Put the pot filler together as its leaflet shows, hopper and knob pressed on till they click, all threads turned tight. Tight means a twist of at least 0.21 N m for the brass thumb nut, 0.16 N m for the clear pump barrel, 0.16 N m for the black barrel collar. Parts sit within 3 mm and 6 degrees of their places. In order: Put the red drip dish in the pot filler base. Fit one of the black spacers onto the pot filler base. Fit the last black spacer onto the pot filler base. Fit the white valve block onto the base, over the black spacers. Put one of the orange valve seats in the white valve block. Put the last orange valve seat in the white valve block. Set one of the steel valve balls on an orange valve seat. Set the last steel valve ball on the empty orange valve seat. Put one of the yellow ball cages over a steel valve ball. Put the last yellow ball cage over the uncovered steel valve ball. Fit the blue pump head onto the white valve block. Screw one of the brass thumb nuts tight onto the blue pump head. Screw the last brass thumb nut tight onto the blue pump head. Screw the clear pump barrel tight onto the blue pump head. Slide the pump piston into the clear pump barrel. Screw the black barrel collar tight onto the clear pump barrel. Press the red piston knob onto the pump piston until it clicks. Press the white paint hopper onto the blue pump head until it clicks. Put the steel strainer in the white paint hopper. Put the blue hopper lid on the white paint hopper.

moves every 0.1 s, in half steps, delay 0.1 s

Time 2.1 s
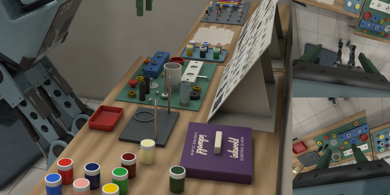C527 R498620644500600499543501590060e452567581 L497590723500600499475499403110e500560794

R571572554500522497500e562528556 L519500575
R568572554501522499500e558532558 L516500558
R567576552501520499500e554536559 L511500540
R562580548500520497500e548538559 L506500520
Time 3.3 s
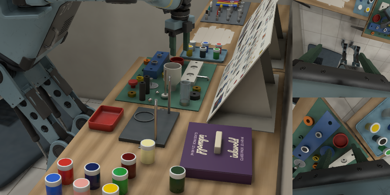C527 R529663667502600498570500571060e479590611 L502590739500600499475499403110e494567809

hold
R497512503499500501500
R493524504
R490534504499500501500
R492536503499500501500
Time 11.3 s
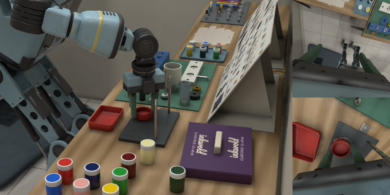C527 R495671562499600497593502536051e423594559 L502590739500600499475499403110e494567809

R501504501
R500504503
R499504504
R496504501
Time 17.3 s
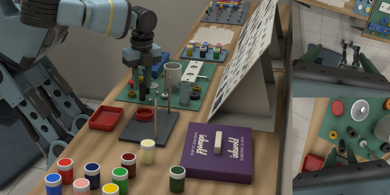C527 R494664594500600497590502543021e429591561 L502590739500600499475499403110e494567809

hold
R497500497
R497492497
R497478497499500501490e499484499
R499456493
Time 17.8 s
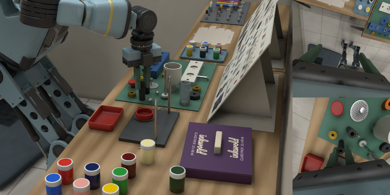C527 R494664594500600497590501543019e428591561 L502590739500600499475499403110e494567809

R500436483
R506424469
R510420450501500501500
R511426435
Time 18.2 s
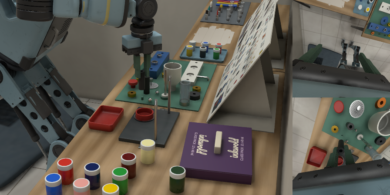C527 R495651590500600497590502543019e426586560 L502590739500600499475499403110e494567809

R512436422
R515446414499498501500e493482501
R517452409
R517458409
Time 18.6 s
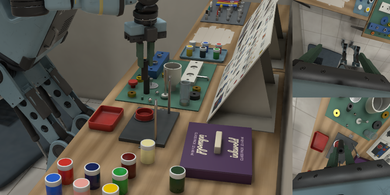C527 R497637574499600498590502544019e422583560 L502590739500600499475499403110e494567809

R518466405
R518472402
R517478401499500501500
R517488401
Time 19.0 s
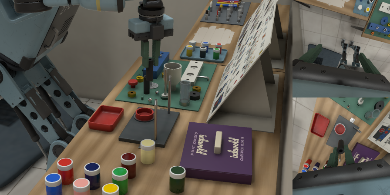C527 R500629554498600498590502544019e425581561 L502590739500600499475499403110e494567809

R517496404497498500500
R514508421e538498515
R510518448
R506520472
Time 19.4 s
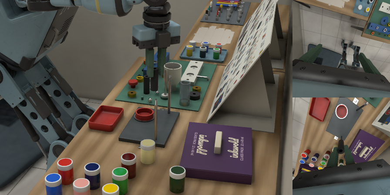C527 R503628535498600498589503545019e433581564 L502590739500600499475499403110e494567809

R503512489
R503502497500500500500
hold
hold
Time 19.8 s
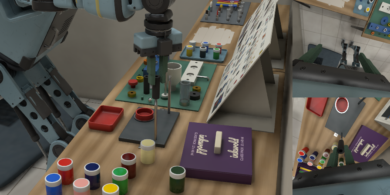C527 R504630531498600498589503545019e435582565 L502590739500600499475499403110e494567809

R500502503
R503506503
R503508503499500501500
R503510503
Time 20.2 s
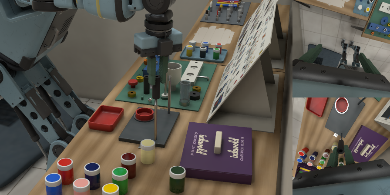C527 R504631531498600498589503545019e436582565 L502590739500600499475499403110e494567809

R503510503
R501512501
R500500500
hold
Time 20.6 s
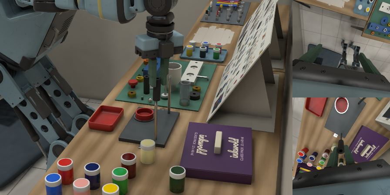C527 R504632532497600497589504545019e436583565 L502590739500600499475499403110e494567809

hold
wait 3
R500502500
R500504500
hold
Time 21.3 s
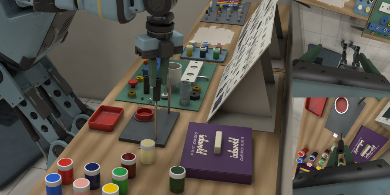C527 R504632532497600497589504545019e436583565 L502590739500600499475499403110e494567809

R501502499
R503500500
R504500501
R503500503
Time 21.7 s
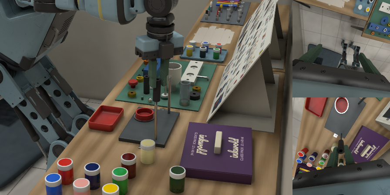C527 R504633532497600497589504545019e436583565 L502590739500600499475499403110e494567809

hold
R500500503
hold
hold
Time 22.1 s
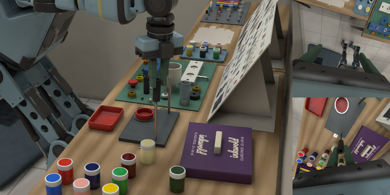C527 R504633532497600497589504545019e436583565 L502590739500600499475499403110e494567809

R500500500
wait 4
R503500500
hold
hold
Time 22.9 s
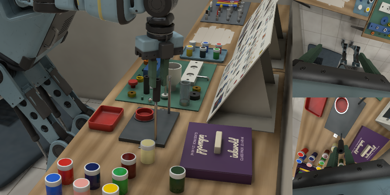C527 R504633532497600497589504545019e436583565 L502590739500600499475499403110e494567809

hold
R500504500
R500510500
R500512500
R501510501
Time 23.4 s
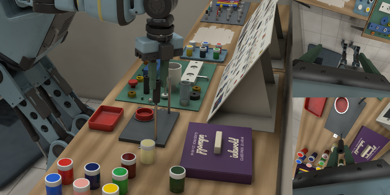C527 R504634532497600497589504545019e436583565 L502590739500600499475499403110e494567809

R501510501
R501512501
R501512501
R501510501
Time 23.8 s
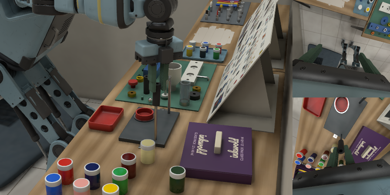C527 R504636532497600497589504545019e435584564 L502590739500600499475499403110e494567809

hold
R503502500
hold
hold
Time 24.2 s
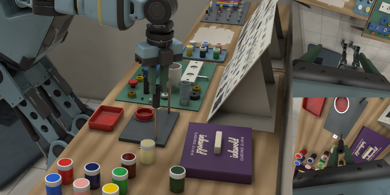C527 R504637532497600497589504545019e436585564 L502590739500600499475499403110e494567809

R501518501
R501534501
R501548501
R501552501
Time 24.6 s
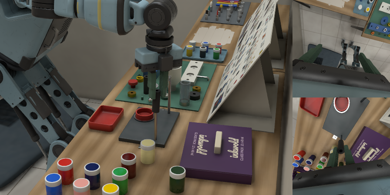C527 R504642532497600497589504545019e435586564 L502590739500600499475499403110e494567809

R501556501
R501558501
R501558501
R501556501
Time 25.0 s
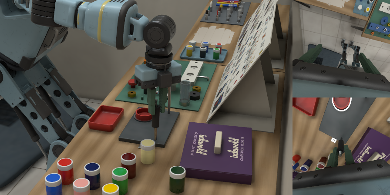C527 R504653532497600497589504545019e435591563 L502590739500600499475499403110e494567809

R501546501
R501536501
R501522501
hold
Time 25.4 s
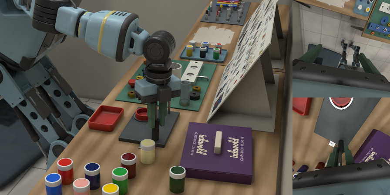C527 R504662531497600497589504545019e436595563 L502590739500600499475499403110e494567809

hold
R500500500
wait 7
R500500500500500500510
hold
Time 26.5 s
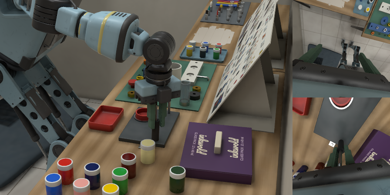C527 R504662531497600497589504545019e436595563 L502590739500600499475499403110e494567809

hold
hold
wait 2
R500482500
R501458501
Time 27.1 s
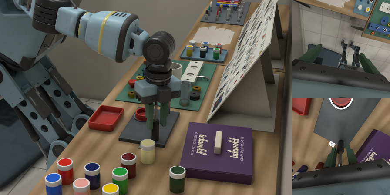C527 R504662532497600497589504545029e436595563 L502590739500600499475499403110e494567809

R501430501
R501414499
R501416499
R500432506
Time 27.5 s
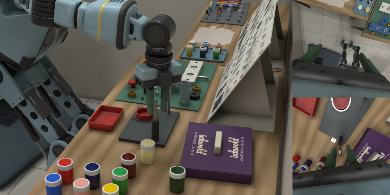C527 R504649532497600497589504545029e435590563 L502590739500600499475499403110e494567809

R497454528500498500500
R495472554
R492488579
R490498598500500500507e465488490
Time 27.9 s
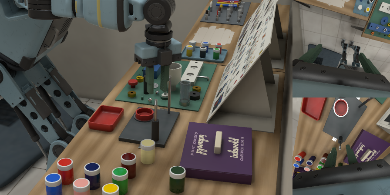C527 R504638537498600497589504546029e432586563 L502590739500600499475499403110e494567809

R489506605501498499500
R488510606
R489516605
R490518606503498500500
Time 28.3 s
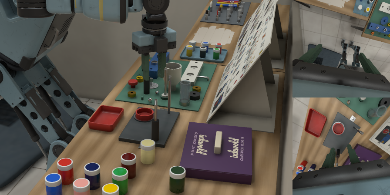C527 R502639559498600496588503547036e426585561 L502590739500600499475499403110e494567809

R489522605
R489524602501498499500
R489528602e518498507
R490530600e528496511
